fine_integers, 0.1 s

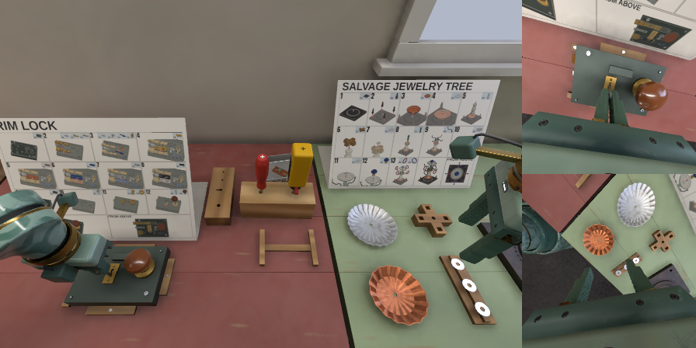R 340 -323 227, 0 1 -100, 89 -46 0, 60. L 348 325 76, 9 0 -100, 0 -100 0, 4. Base. Head 0 48. Camera 163 0 565, 67 0 -74, 0 -100 0
34043,-32266,22654,-26859,-16238,-112,5988,34785,32487,7595,31375,24,1452,442,0,0,0,-5,8378

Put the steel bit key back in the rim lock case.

34054,-32268,22648,-26858,-16239,-111,5988,34827,32485,7058,31373,29,1457,0,1,-1,0,-5,8378
